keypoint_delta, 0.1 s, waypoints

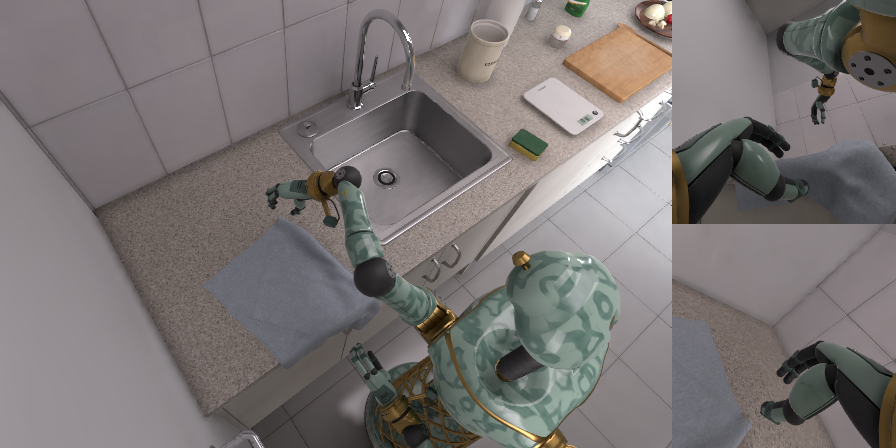R -79 819 537, -25 97 7, -94 -26 23, 35, tips 13 15 104, 18 63 105, 4 63 105. L 116 963 245, -33 32 89, 61 79 -6, 42, tips 13 -13 105, 17 -67 105, 4 -67 105. Camera 1867, 4 85 52, 100 -5 0

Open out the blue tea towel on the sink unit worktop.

R483507485502501498494498501t500499500i500500500m500500500 L483510485516480511505502501t500500500i500499500m500499500
